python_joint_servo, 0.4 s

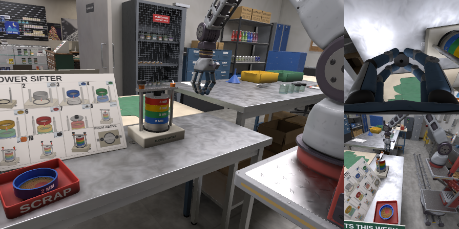R joints 14 40 91 0 49 -99, 838 -154 194, 0 -1 -100, 10 100 0, 8, tips 19 -12 145, 18 12 145, -18 12 145, -18 -12 145. Torso joints 482. Base. Camera 115 541 382, 77 -57 -29, -58 -81 6
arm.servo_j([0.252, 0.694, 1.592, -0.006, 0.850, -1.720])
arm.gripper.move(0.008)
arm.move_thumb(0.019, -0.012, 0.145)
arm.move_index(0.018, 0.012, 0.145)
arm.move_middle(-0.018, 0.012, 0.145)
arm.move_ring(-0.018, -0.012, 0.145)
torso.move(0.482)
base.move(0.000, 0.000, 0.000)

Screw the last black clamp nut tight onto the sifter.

arm.servo_j([0.118, 0.617, 1.529, 0.000, 0.994, -2.464])
arm.gripper.move(0.000)
arm.move_thumb(0.018, -0.005, 0.142)
arm.move_index(0.018, 0.001, 0.140)
arm.move_middle(-0.018, 0.000, 0.141)
arm.move_ring(-0.018, 0.000, 0.140)
